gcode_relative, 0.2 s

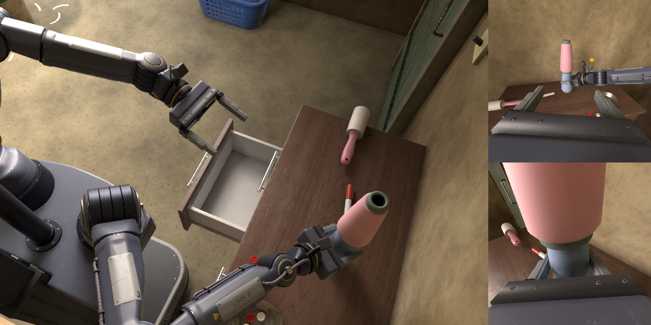R 245 -729 1015, 71 -61 -36, -65 -76 0, 67. L 292 -388 1205, -20 -95 -24, -97 22 -7, 100. Camera -133 -592 1879, 47 18 -86, 39 -92 3

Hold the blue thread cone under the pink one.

T1 G91 G1 X-4.8 Y45.9 Z1.6 A0.1 B0.2 C6.3 S57.2
T2 G91 G1 X-9.9 Y-26.9 Z-6.4 A0.6 B1.5 C-0.3 S100.0
